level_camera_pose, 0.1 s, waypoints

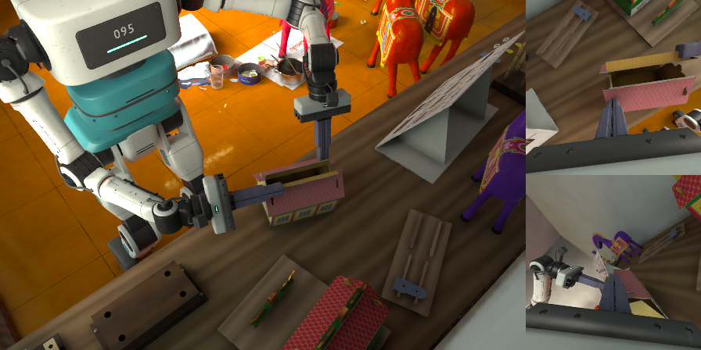R 35 795 608, 95 0 30, 14 88 -45, 1. L 155 821 740, 9 96 -26, -95 0 -31, 1. Base. Camera 951, 0 77 63, 100 0 0
R509699402595500530514588455001 L539705435509596474405500469001 B500500500

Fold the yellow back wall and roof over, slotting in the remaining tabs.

R508698406595500531518580443000 L539707435508596474405500469000
